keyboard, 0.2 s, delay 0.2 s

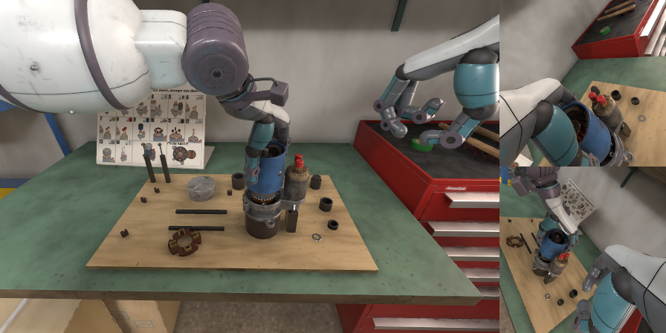R 248 140 308, 0 100 0, -52 0 86, 7, tips 24 39 134, 26 78 136, 9 54 93. L 34 243 405, -2 100 2, -58 0 -82, 77, tips 22 -9 153, 30 -106 155, 5 -107 155. Base. Camera 436, 0 52 86, 100 0 0

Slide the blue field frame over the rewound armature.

L> f11 x15
